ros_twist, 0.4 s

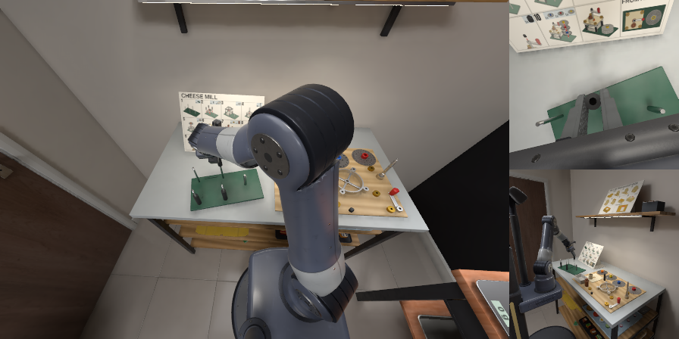R 486 321 167, 50 6 -86, 12 -99 1, 19. Base. Camera 16 157 680, 62 2 -78, 3 -100 0

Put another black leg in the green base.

twist: {linear: {x: -0.006, y: 0.001, z: -0.017}, angular: {x: 0.00, y: 0.00, z: 0.00}}
gripper: {position: 0.000}
cmd_vel: {linear: {x: 0.000, y: 0.000}, angular: {z: 0.000}}
